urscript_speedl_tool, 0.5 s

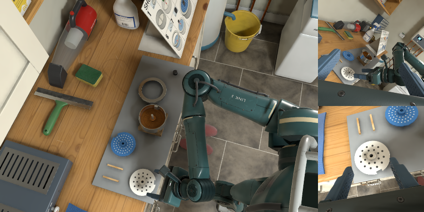R -50 981 160, -65 73 21, 31 0 95, 68. L -92 767 -80, -16 7 98, 89 -42 18, 110. Base. Camera 1064, -3 91 41, 100 4 0

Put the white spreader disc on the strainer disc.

speedl(in_tool([0.010, -0.003, 0.108, 0.00, 0.00, 0.00]), a=5) # right
rq_move(169) # right
speedl(in_tool([0.000, 0.000, 0.000, 0.00, 0.00, 0.00]), a=5) # left
rq_move(0) # left
set_base([0.000, 0.000, 0.000])
